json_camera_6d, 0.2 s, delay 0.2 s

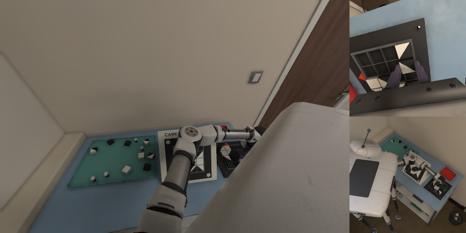R 407 263 686, 0 80 60, 12 60 -79, 35. Base. Head -40 37. Camera 668, 0 -80 -60
{"arm": {"position": [0.407, 0.263, 0.686], "rotation": [0.993, -0.074, 0.095, 0.121, 0.596, -0.794], "gripper": 0.035}, "base": [0.000, 0.000, 0.000], "head": [-0.706, 0.645]}

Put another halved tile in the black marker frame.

{"arm": {"position": [0.406, 0.271, 0.692], "rotation": [0.993, -0.074, 0.095, 0.121, 0.596, -0.794], "gripper": 0.000}, "base": [0.000, 0.000, 0.000], "head": [-0.705, 0.645]}
